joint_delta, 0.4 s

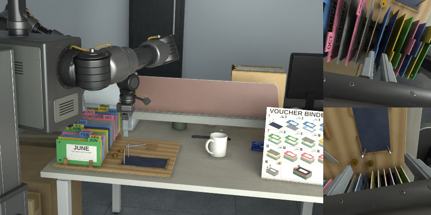R joints 95 12 -112 88 -70 6 54, 541 -109 908, 0 0 -100, -93 -38 0, 110. L joints 109 20 -126 100 -44 10 -76, 553 124 965, 8 -22 -97, -92 -39 1, 14. Torso joints 767. Base. Camera -981 -973 1489, 87 41 -27, 43 -90 3

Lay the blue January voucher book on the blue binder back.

R466496492472518475530500 L458495505480505482429500 B500500500
